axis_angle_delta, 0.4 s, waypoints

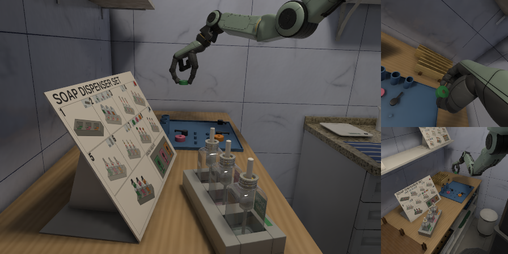R 758 -279 210, 0 0 -100, 99 13 0, 33, tips 20 30 148, 31 83 150, 8 82 150, -13 52 68. Base. Camera 295 766 341, 36 -89 -28, -92 -39 4

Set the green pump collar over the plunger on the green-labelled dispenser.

position: -5.2 8.6 0.2; rotation: 0.03 0.02 1.00 15.7; gripper: 1.7; thumb: 0.1 1.0 -0.2; index: 0.0 -0.5 -0.1; middle: 0.0 -0.6 -0.2; ring: 0.0 0.0 -0.1
base: 0.0 0.0 0.0
